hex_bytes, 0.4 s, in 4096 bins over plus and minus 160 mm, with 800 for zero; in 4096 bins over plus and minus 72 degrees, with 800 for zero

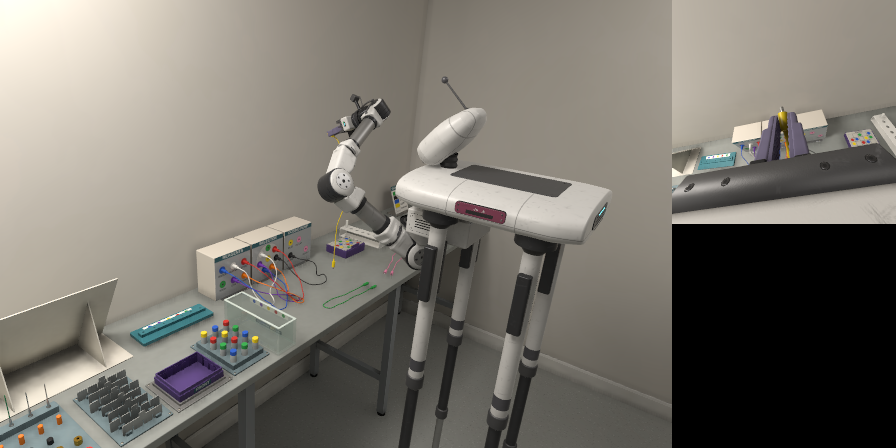R 5 317 1815, -70 48 53, 61 1 79, 12. Base. Camera 966, 2 35 94, 100 -6 0

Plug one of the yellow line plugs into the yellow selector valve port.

714A358277FC7E07FAFFF800800800
